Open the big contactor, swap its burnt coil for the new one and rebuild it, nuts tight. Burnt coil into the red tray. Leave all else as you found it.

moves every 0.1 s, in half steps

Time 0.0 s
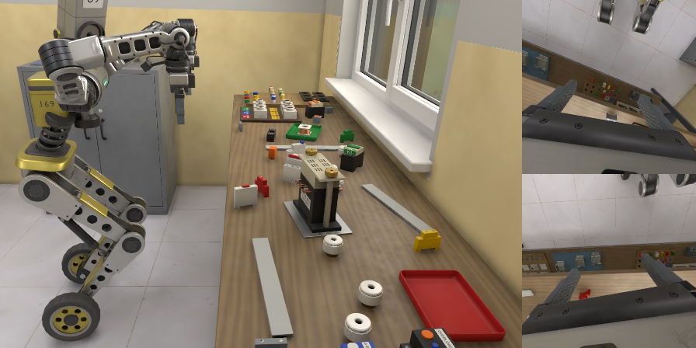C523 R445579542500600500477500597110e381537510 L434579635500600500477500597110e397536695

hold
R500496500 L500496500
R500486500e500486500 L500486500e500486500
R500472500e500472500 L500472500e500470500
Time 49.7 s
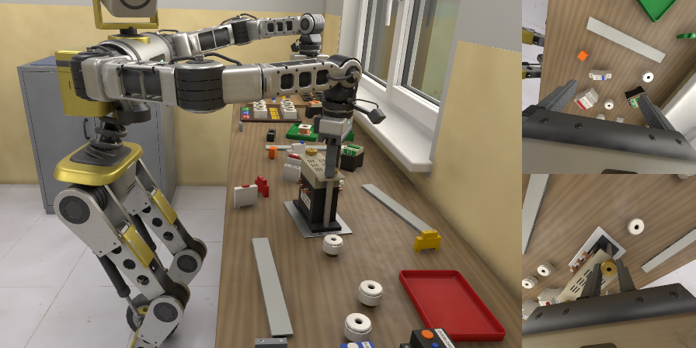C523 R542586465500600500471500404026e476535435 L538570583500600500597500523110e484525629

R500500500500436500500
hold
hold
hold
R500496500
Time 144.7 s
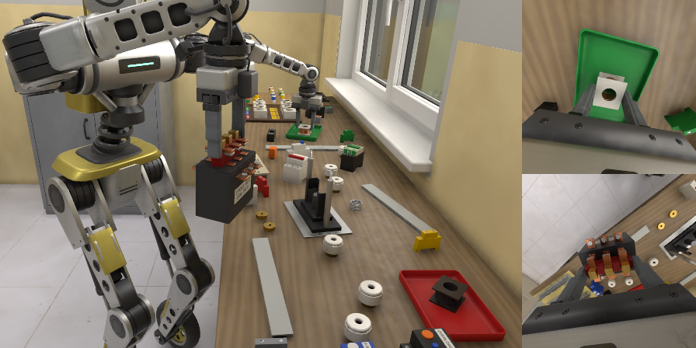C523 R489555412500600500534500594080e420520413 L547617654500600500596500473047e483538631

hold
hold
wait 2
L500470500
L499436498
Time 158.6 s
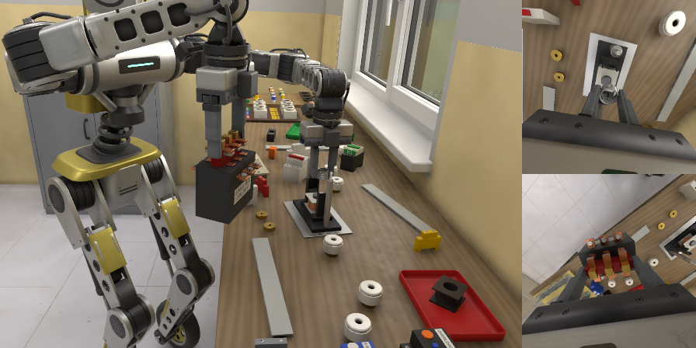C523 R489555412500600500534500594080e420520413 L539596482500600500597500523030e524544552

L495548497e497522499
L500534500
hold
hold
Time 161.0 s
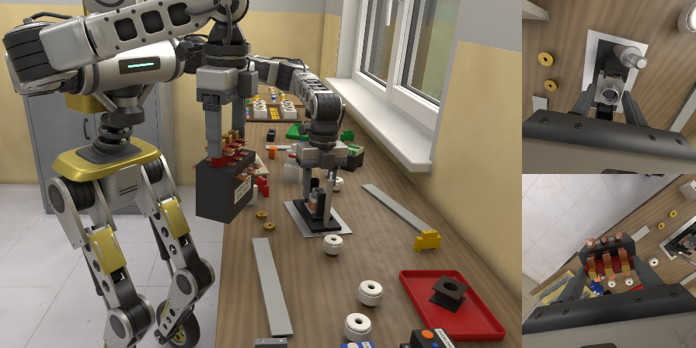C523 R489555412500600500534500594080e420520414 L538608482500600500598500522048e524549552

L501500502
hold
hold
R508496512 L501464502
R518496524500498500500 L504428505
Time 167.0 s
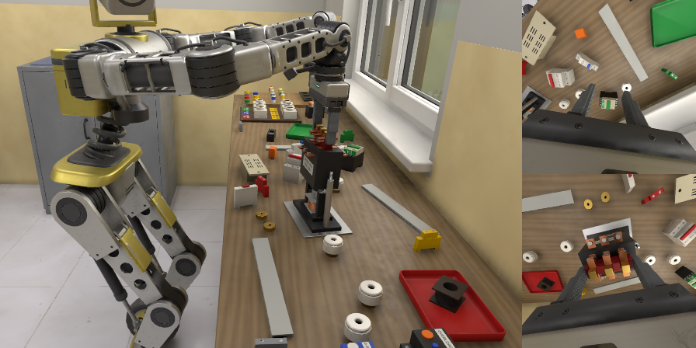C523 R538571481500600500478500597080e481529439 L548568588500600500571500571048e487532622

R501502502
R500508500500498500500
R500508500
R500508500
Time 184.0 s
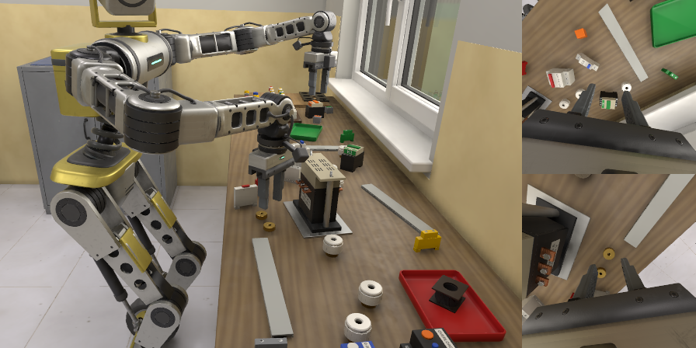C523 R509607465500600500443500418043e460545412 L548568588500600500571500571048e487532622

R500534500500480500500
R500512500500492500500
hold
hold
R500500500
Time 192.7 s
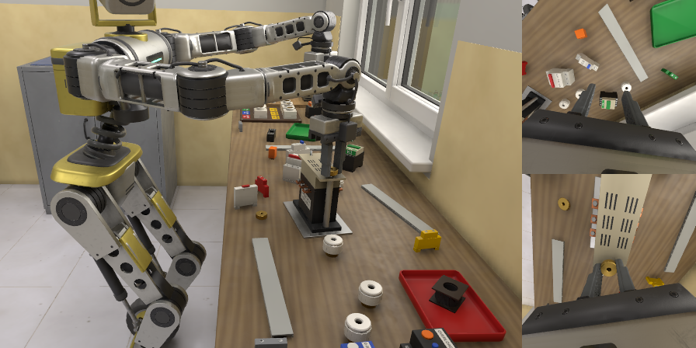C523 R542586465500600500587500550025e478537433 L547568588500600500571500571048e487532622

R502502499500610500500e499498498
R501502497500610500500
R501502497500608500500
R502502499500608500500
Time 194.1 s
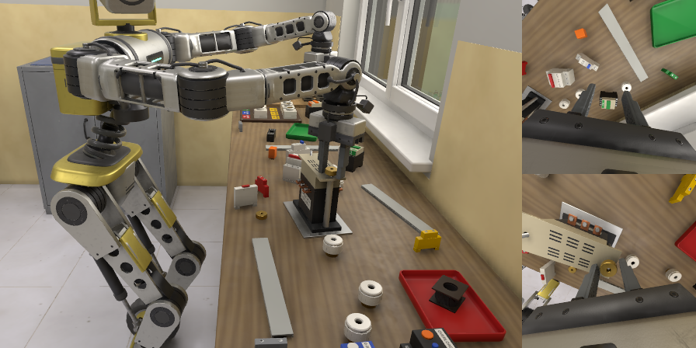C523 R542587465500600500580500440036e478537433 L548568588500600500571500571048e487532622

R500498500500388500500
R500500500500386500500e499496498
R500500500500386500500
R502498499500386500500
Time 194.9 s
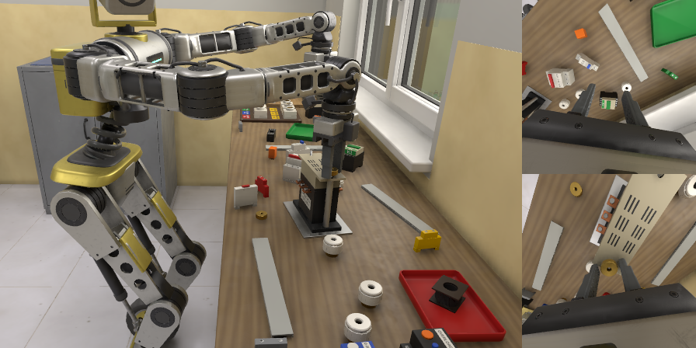C523 R542587465500600500552500585036e478536432 L548569588500600500571500571048e487532622

R500500500500386500500
R500500500500386500500e498494501
R500500500500386500500
R500500500500386500500
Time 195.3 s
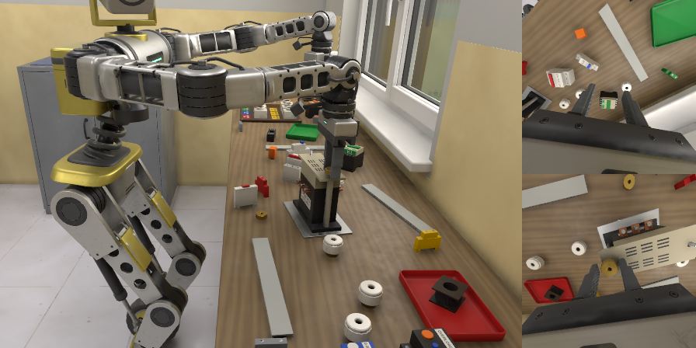C523 R542586465500600500472500596036e478536432 L548568588500600500571500571048e487531622

R500502500500386500500
R500500500500386500500
R500498500500386500500e501494502 Le500498500
R500498500500386500500 Le503508497
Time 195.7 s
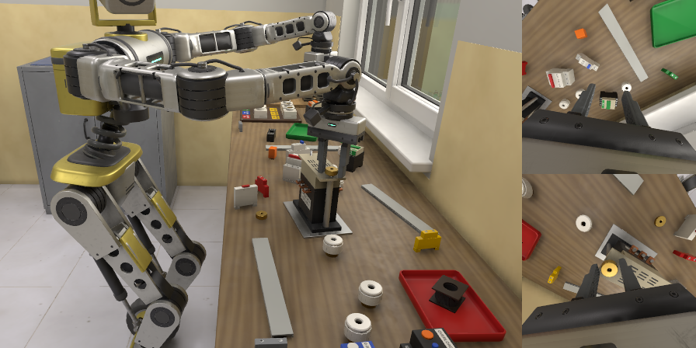C523 R542587465500600500410500544036e478536432 L548568588500600500571500571048e487531622

R500498500500386500500
R500500500498386501500
R500500500500386500500e501494502
R500500500500386500500
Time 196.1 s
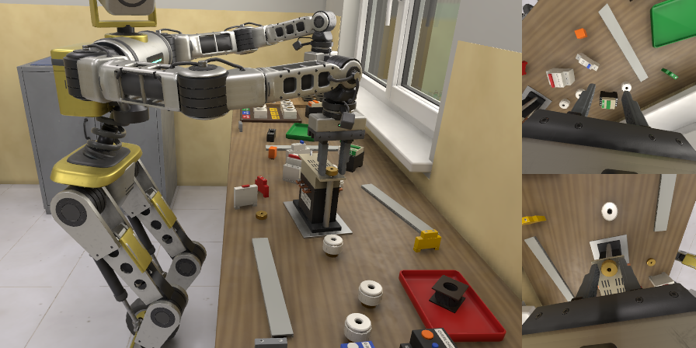C523 R542586465499600500407500463036e478536433 L548568588500600500571500571048e487532622

R500498500499386498500
R500500500500392500500
R500500500500432500500
R500500500500474500500
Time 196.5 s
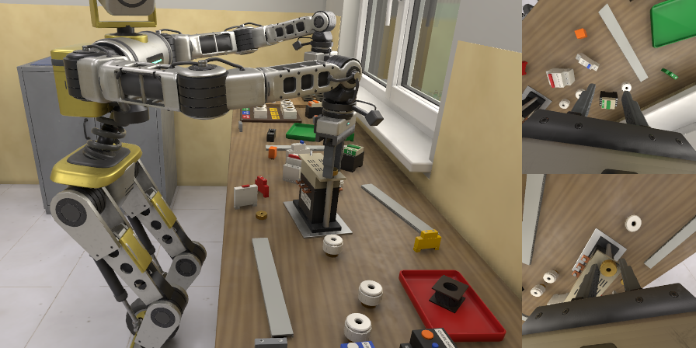C523 R542586465500600500453500412036e478536433 L548568588500600500571500571048e487532622

R500500500
R500500500500500500464
hold
hold
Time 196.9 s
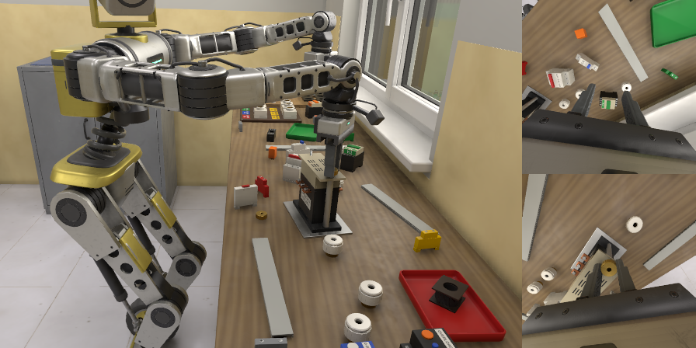C523 R542586465500600500455500411026e478536433 L548568588500600500571500571048e487532622

hold
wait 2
R500500500500546500500
R500500500500594500500e500498500
R500500500500614500500
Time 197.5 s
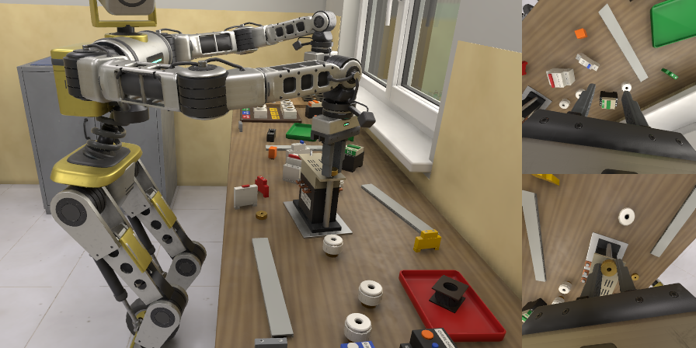C523 R542586465500600500421500438026e478536433 L548568588500600500571500571048e487532622

R500500500500614500500
R500500500500614500500e497498499
R500500500500614500500
R500500500500614500500
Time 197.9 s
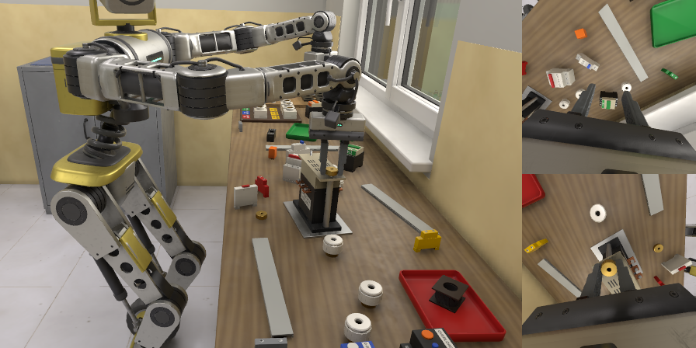C523 R542586465500600500401500516026e478536432 L547568588500600500571500571048e487532622

R502500499500614500500e500498500 Le498500501
R502500499500614500500
R502500499500614500500
R502500499500614500500
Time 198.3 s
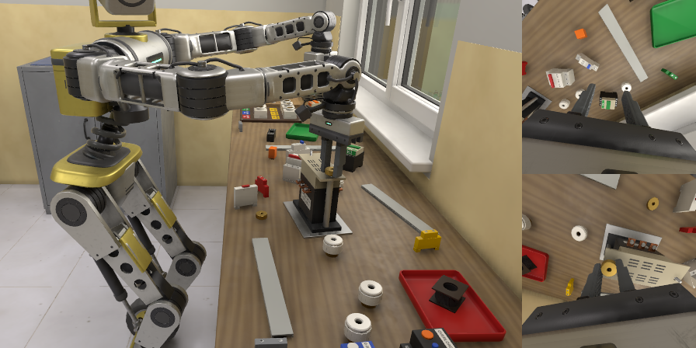C523 R542586465500600500445500584025e478536432 L547568588500600500571500571048e487532622

R502500499500614500500e501494502
R502500499500614500500
R502500499500614500500
R502500499500614500500
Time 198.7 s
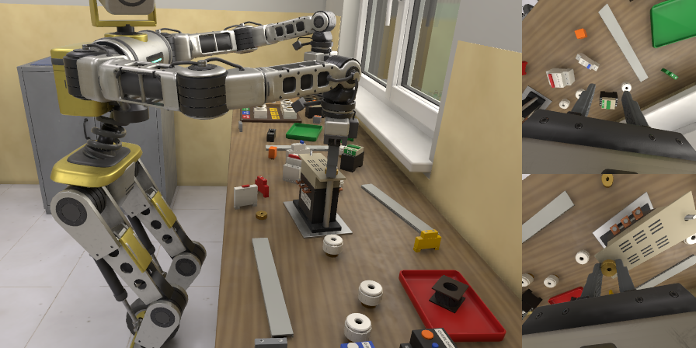C523 R542586465500600500525500597025e478536432 L547568588500600500571500571048e487532622

R502500499500614500500
R501502497500616500500e499498503
R501502497500616500500
R501502497500614500500
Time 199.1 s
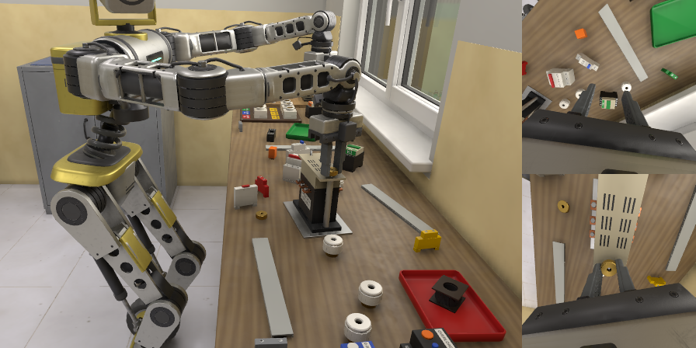C523 R542586465500600500589500547025e478536432 L547568588500600500571500571048e487531622

R501502497500614500500e500500500 Le498500501
R501502497500614500500
R501502497500614500500
R501502497500614500500
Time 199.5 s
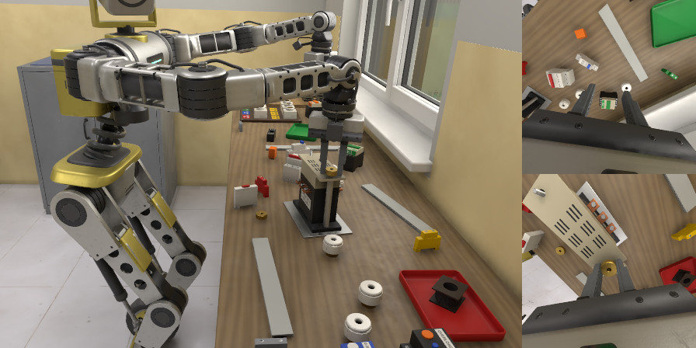C523 R542586465500600500594500466025e478537432 L547568588500600500571500571048e487531622

R501502497500608500511e498498501
R501502497500570500500 Le500510500
hold
hold
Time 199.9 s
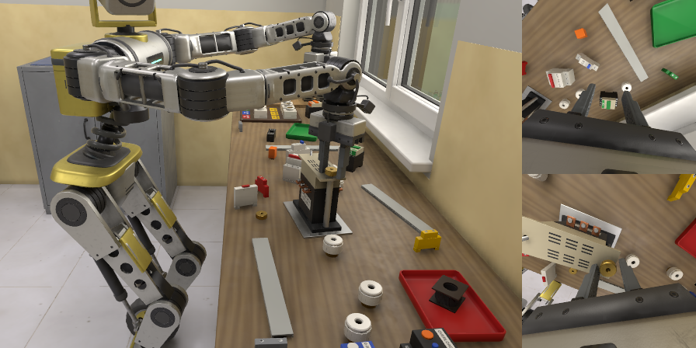C523 R542587465500600500573500431036e478537433 L548569588500600500571500571048e487532622

hold
R498498501500500500500
hold
R500500500
hold
R500500500500492500500
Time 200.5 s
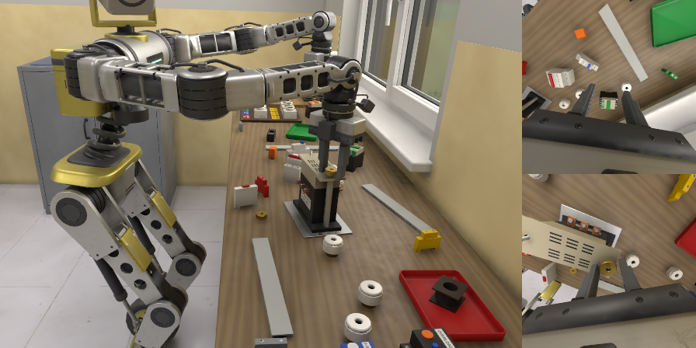C523 R542586465500600500573500431036e478537432 L548568588500600500571500571048e487532622

R500500500500454500500
R500500500500412500500
R500502500500392500500e500494500 Le500502500
R500500500500388500500
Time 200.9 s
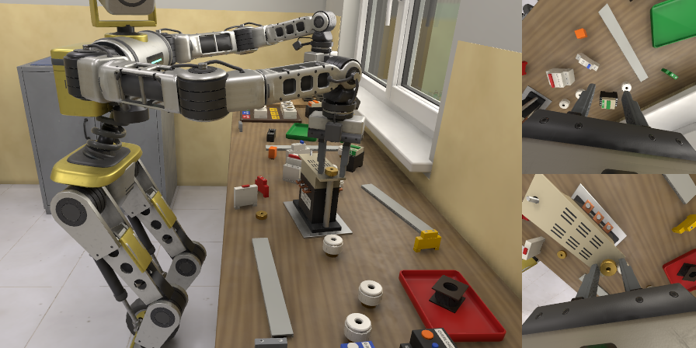C523 R542587465500600500597500477036e478537432 L548568588500600500571500571048e487532622

R500498500500386500500
R500500500500386500500
R498502501500388500500
R498500501500388500500e500494500 Le500502500
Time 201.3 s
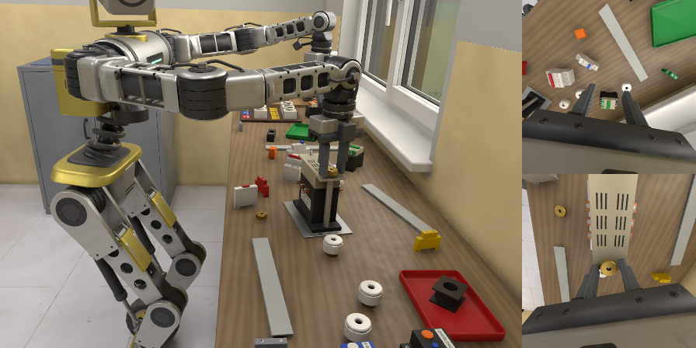C523 R542587465500600500583500556036e478537432 L548568588500600500571500571048e487532622

R500500500500386500500
R502498499500386500500
R500500500500388500500
R500500500500388500500e497496499
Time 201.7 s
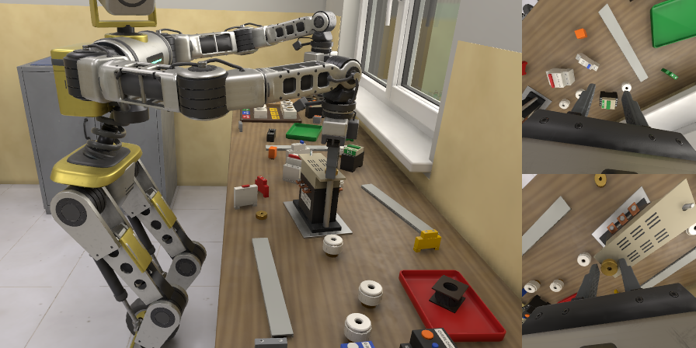C523 R542586465500600500515500599036e478537432 L548568588500600500571500571048e487533622

R498500501500386500500
R500500500500386500500
R500502500500388500500
R501500502500388500500
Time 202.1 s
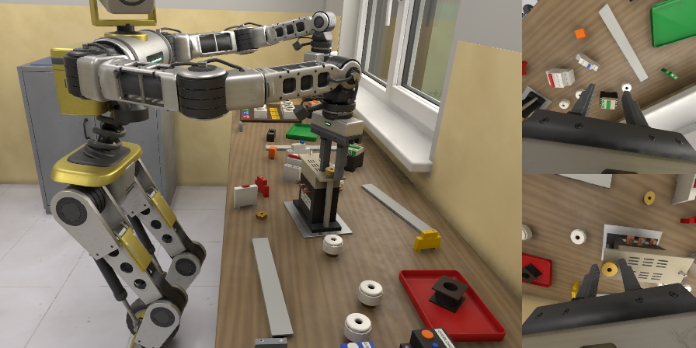C523 R542587465500600500438500578036e478537432 L548569588500600500571500571048e487532622

R498500501500386500500e500494500 Le500498500
R500500500500386500500
R500500500500388500500
R500500500500388500500
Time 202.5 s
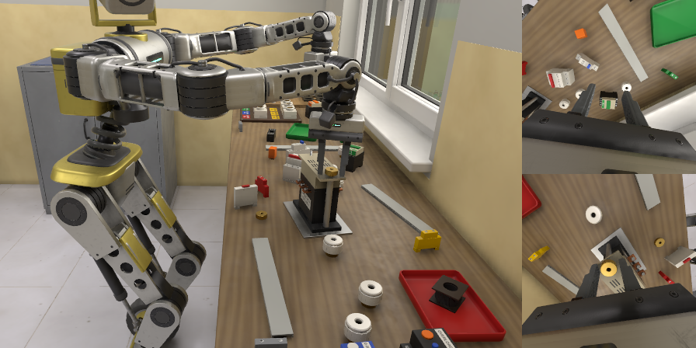C523 R542587465500600500400500507036e478536432 L548568588500600500571500571048e487532622

R500500500500386500500e498496501
R500500500500386500500
R500500500499388498500
R500500500500394500500
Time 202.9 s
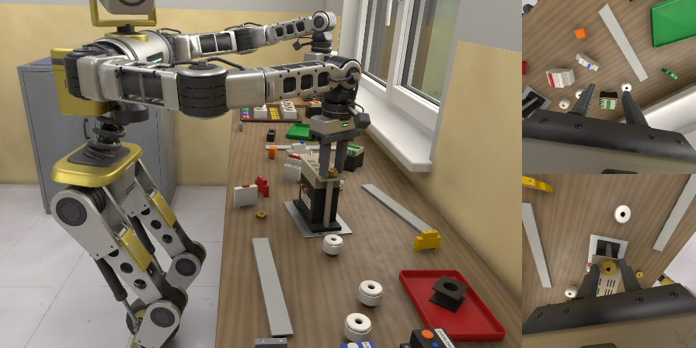C523 R542587465500600500427500432036e478536432 L548568588500600500571500571048e487532622

R500500500500432500500
hold
hold
R500500500500500500464
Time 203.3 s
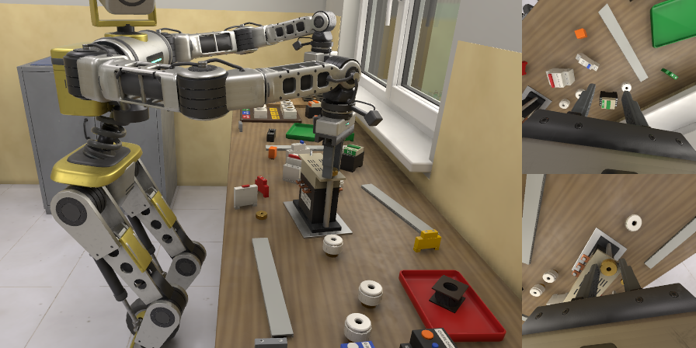C523 R542587465500600500451500413036e478537432 L548568588500600500571500571048e487532622

hold
hold
hold
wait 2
R500500500500546500500e497496499
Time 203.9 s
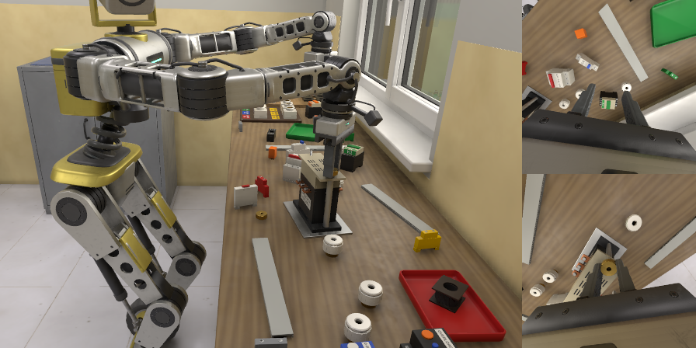C523 R542587465500600500448500415025e478537432 L548568588500600500571500571048e487532622

R500500500500592500500
R500500500500612500500
R500500500500612500500e499498498 Le498500501
R499500498500612500500
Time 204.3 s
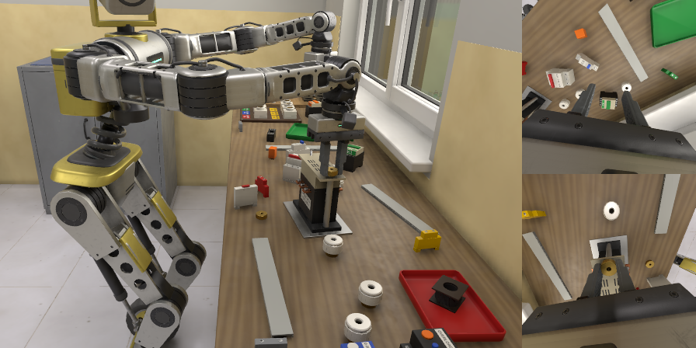C523 R542587465500600500402500478025e478536432 L548569588500600500571500571048e487532622

R499500498500614500500
R497500499500614500500
R497500499500612500500e497498497
R497500499500612500500
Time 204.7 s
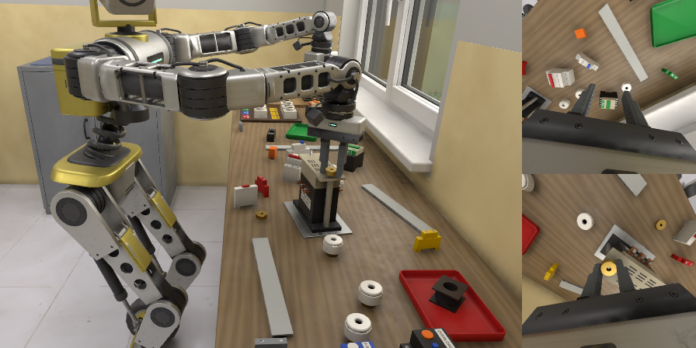C523 R542587465500600500417500556025e478536432 L548568588500600500571500571048e487532622

R497500499500614500500
R497500499500614500500e499500498 Le500498500
R497500499500614500500
R497500499500612500500
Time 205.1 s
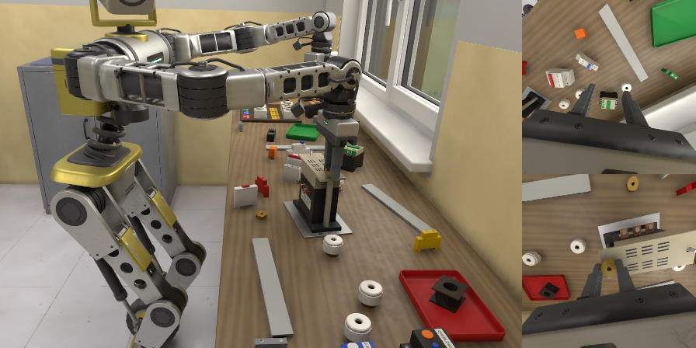C523 R542587465500600500486500599025e478536432 L548569588500600500571500571048e487531622

R496500499500612500500e497500499
R496500501500614500500
R496500501500614500500
R496500501500612500500e499500498
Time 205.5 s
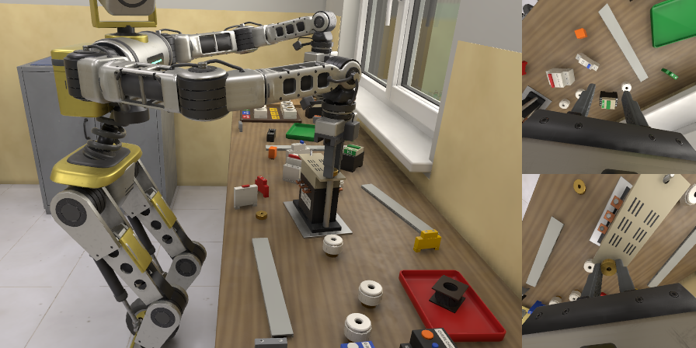C523 R542587465500600500563500577025e478537432 L548568588500600500571500571048e487532622

R496500501500612500500
R496500501500612500500
R496500501500612500500e502500499
R498500501500614500500
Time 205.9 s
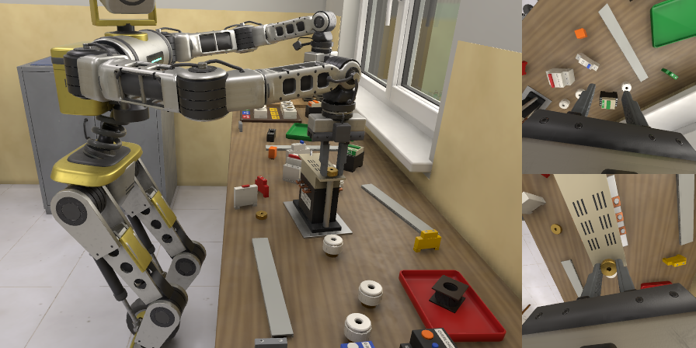C523 R542587465500600500600500507025e478537432 L548568588500600500571500571048e487531622

R499500503500614500500
R499500503500612500500e502498499
R499500503500604500511
R499500503500568500500
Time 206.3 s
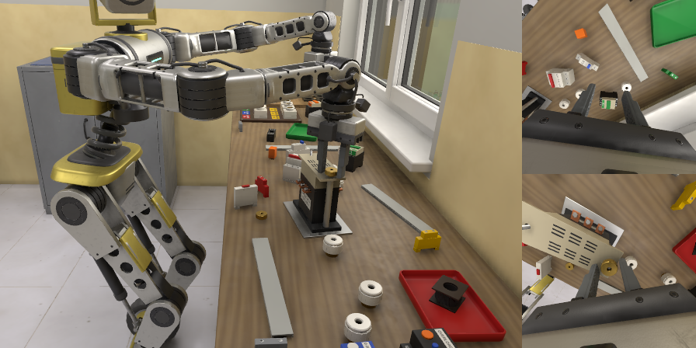C523 R542587465500600500576500435036e478537432 L548568588500600500571500571048e487531622

hold
hold
hold
hold
R499500498500456500500
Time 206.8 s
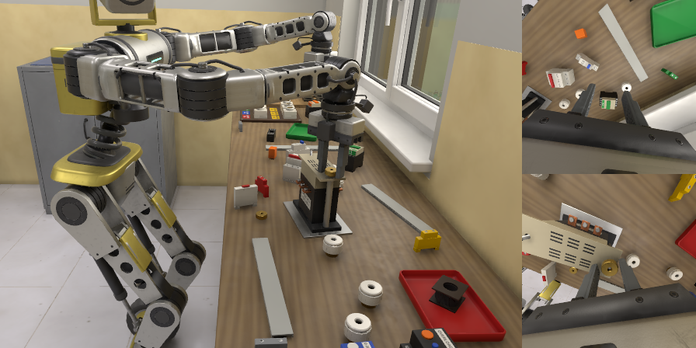C523 R542587465500600500575500434036e478537432 L548568588500600500571500571048e487531622

R499500498500410500500
R500500500500390500500e499496498
R500500500500388500500 Le503506497
R500500500500388500500
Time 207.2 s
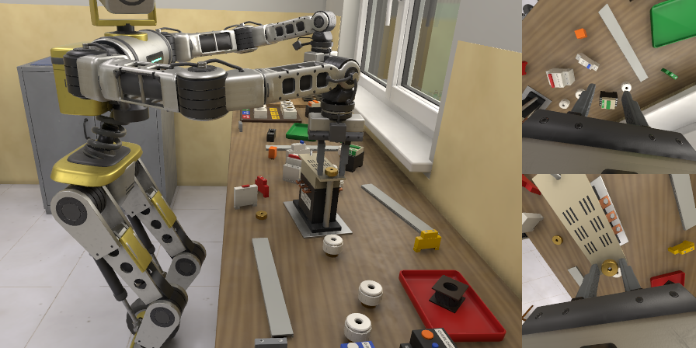C523 R542587465500600500600500507036e478537432 L547569588500600500571500571048e487531622

R500502500501388502500e500498500
R502500499500388500500
R500500500500388500500
R500500500500388500500
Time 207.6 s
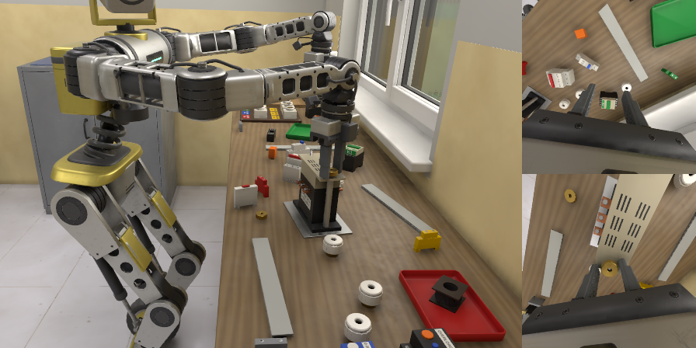C523 R542587465500600500563500578036e477537432 L548568588500600500571500571048e487531622

R500500500500388500500e500496500 Le498500501
R500500500500388500500
R500498500500390500500
R500500500500390500500
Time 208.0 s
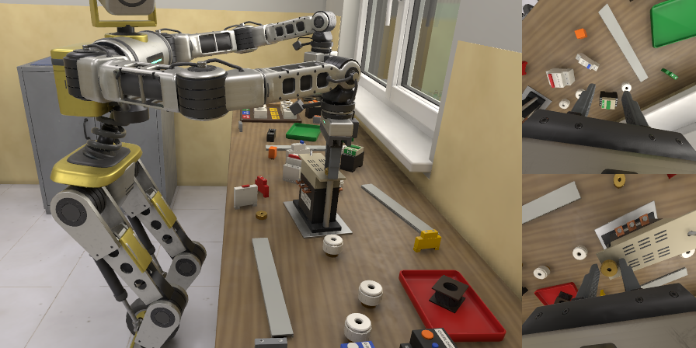C523 R542587465500600500487500599036e477537432 L548568588500600500571500571048e487531622

R500502500500388500500e498496501
R500500500500388500500
R501498497500388500500
R499500498500388500500
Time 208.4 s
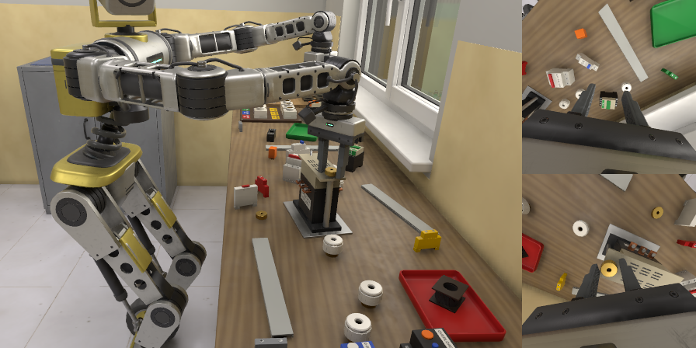C523 R542587465500600500419500558036e477536432 L548568588500600500571500571048e487531622

R500502500500388500500
R500500500500388500500e501496502
R500500500500388500500
R500500500499388498500
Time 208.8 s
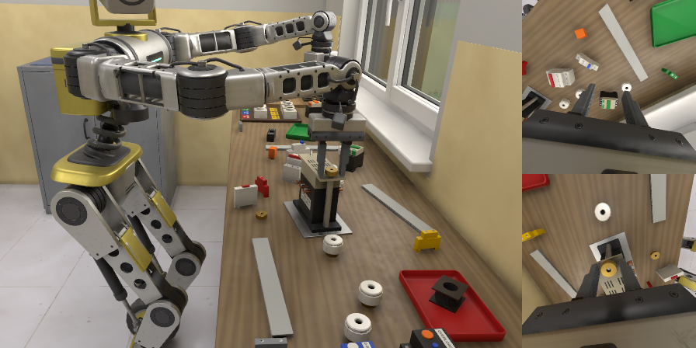C523 R542587465500600500402500480036e478536432 L548568588500600500571500571048e487531622

R500502500499388498500
R500500500500390500500e500494500 Le498500501
R500500500500396500500 Le503510497
R500498500500434500500
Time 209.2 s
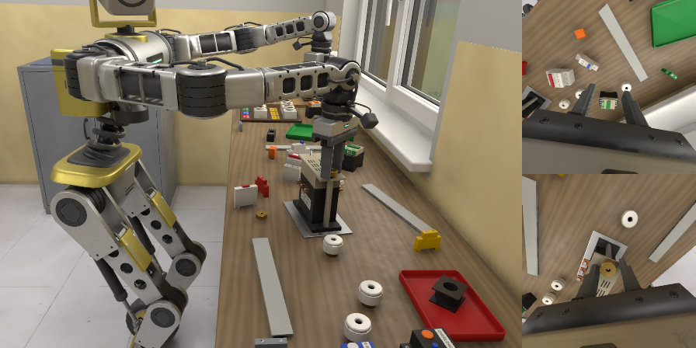C523 R542587465500600500442500418036e477536432 L548568588500600500571500571048e487532622

R500498500500474500500
hold
R500500500500500500464
hold
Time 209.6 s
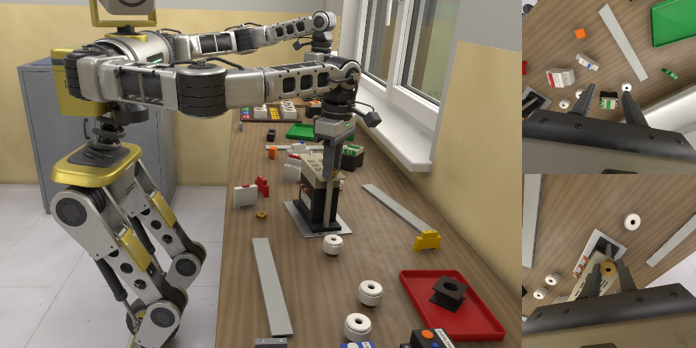C523 R542587465500600500447500416025e477536432 L548568588500600500571500571048e487532622

hold
R499500498
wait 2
R499500498500546500500
R499500498500592500500
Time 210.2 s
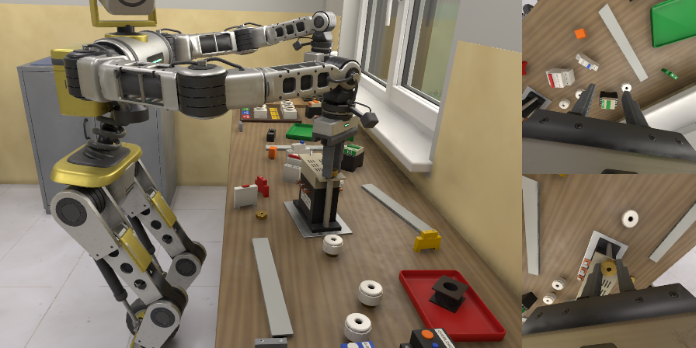C523 R542587465500600500430500429025e478536432 L548568588500600500571500571048e487532622

R499500498500612500500
R499500498500612500500e500496500
R499500498500612500500
R499500498500612500500
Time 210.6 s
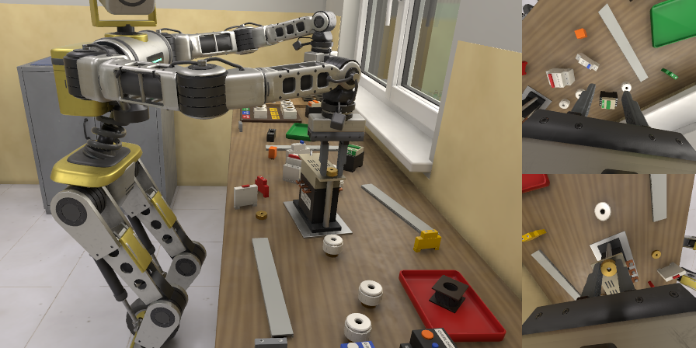C523 R542587465500600500400500502025e478536432 L548568588500600500571500571048e487532622

R499500498500614500500
R499500498500614500500
R499500498500612500500e500496500 Le500500500
R499500498500612500500
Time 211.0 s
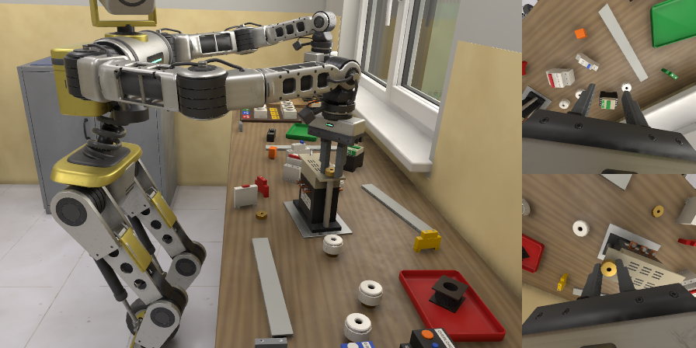C523 R542587465500600500433500574025e478537432 L548568588500600500571500571048e487532622

R499500498500612500500
R499500498500614500500
R499500498500614500500e499498498
R499500498500612500500
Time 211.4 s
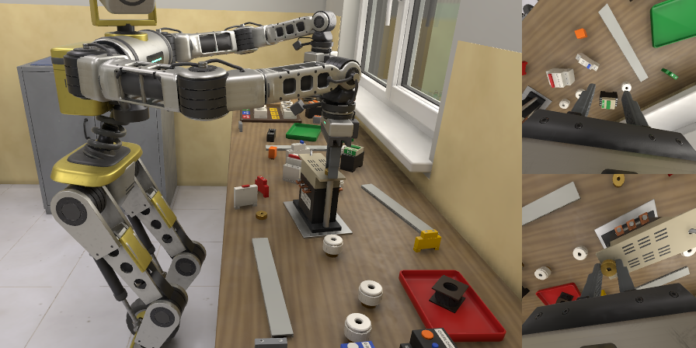C523 R542587465500600500509500600025e478537432 L548568588500600500571500571048e487532622

R499500498500612500500
R499500498500614500500e499500498
R499500498500614500500
R499500498500612500500
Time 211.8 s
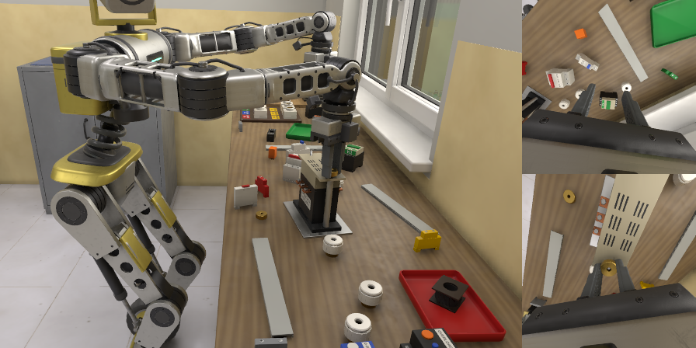C523 R542587465500600500579500562025e478537432 L548569588500600500571500571048e487532622

R499500498500612500500e499500496
R499502498500612500500
R499502498500612500500
R499502498500614500500e499500496
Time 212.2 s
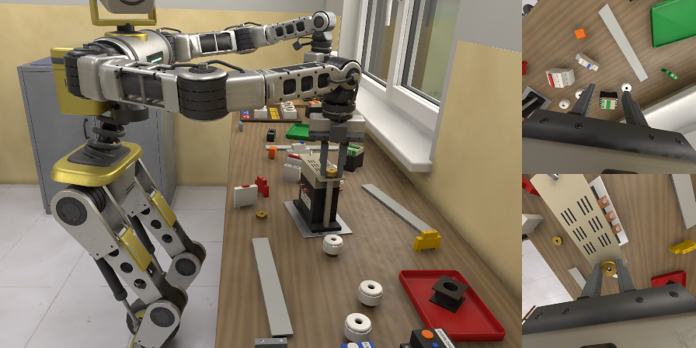C523 R542587465500600500599500486025e478537433 L548568588500600500571500571048e487532622

R499502498500614500500
R499502498500606500511
R499502498500566500500
R500500500500526500500
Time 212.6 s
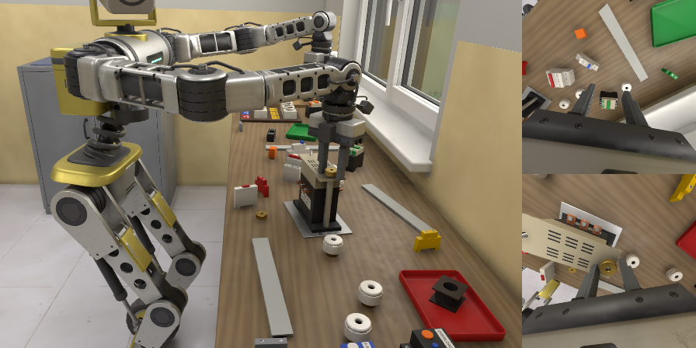C523 R542587464499600500573500432036e478538432 L548568588500600500571500571048e487532622

hold
hold
R500500500
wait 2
R500500500500454500500e499494496
